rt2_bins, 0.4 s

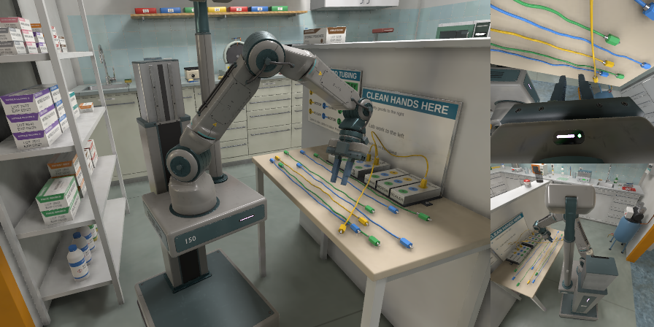R 333 373 793, 13 -43 -89, 97 22 4, 24. Base. Camera 884 -295 1193, -79 48 -37, 53 84 -5

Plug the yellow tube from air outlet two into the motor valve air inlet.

0 177 93 107 69 119 171 200 128 128 128
